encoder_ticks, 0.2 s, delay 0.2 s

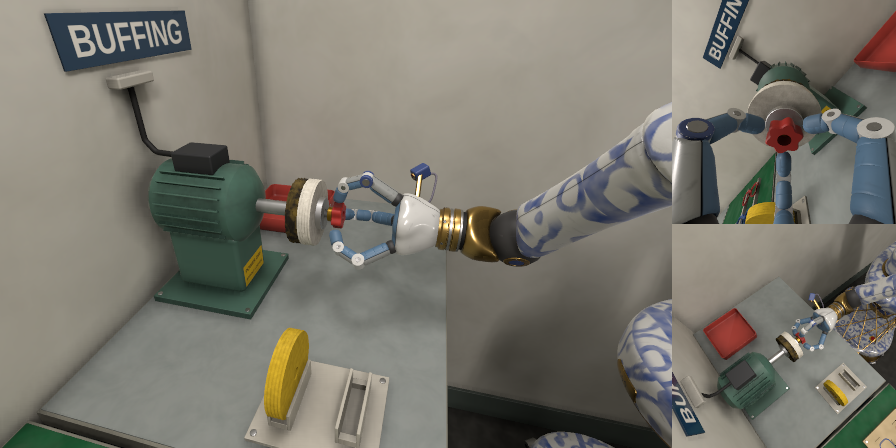R joints -45 51 -52 129 6 -72 -148, 659 1 160, 100 -1 0, 0 -8 -100, 47, tips 0 -31 132, 27 15 133, -28 16 132. Torso joints 448. Base. Camera 539 464 427, 21 -83 -51, -97 -25 0
1533,2632,1456,3514,2113,1227,361,47,0,-31,132,27,15,133,-28,16,132,448,0,0,2048

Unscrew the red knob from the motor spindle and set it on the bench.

1688,2528,1641,3508,2089,1211,786,47,0,-32,133,28,16,133,-27,15,132,448,0,0,2048
